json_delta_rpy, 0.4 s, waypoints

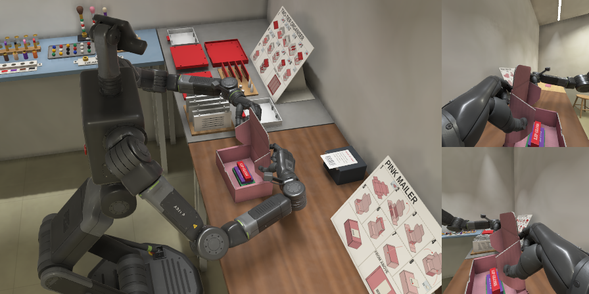R 477 -79 969, -32 79 -52, 53 61 59, 39, tips 16 9 124, 14 83 125, 6 44 74, -10 40 66, -21 39 60. L 466 96 969, -21 -83 -51, -61 52 -59, 39, tips 16 -9 124, 15 -83 125, 7 -43 74, -10 -40 66, -22 -39 60. Base. Camera 8 -1267 2088, 19 74 -65, 97 -25 1

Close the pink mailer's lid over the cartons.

{"right": {"position": {"x": -32.2, "y": -2.3, "z": -16.1}, "rotation": {"roll": 2.3, "pitch": -17.2, "yaw": 3.6}, "grip": 0.38, "thumb": {"thumb_x": -0.6, "thumb_y": 2.4, "thumb_z": 0.0}, "index": {"index_x": 0.4, "index_y": -0.6, "index_z": 0.1}, "middle": {"middle_x": 0.0, "middle_y": 0.0, "middle_z": -0.5}, "ring": {"ring_x": -0.3, "ring_y": -0.3, "ring_z": -0.7}, "little": {"little_x": -0.4, "little_y": 0.5, "little_z": -0.4}}, "left": {"position": {"x": -32.6, "y": -2.8, "z": -15.7}, "rotation": {"roll": 0.4, "pitch": -17.1, "yaw": -3.8}, "grip": 0.37, "thumb": {"thumb_x": -0.5, "thumb_y": -4.4, "thumb_z": 0.7}, "index": {"index_x": 0.2, "index_y": 0.3, "index_z": 0.0}, "middle": {"middle_x": 0.0, "middle_y": 0.1, "middle_z": 0.0}, "ring": {"ring_x": 0.0, "ring_y": -0.1, "ring_z": -0.6}, "little": {"little_x": 0.2, "little_y": 0.0, "little_z": 0.0}}, "base": {"forward": -0.3, "left": 0.2, "turn_left": 0.0}}
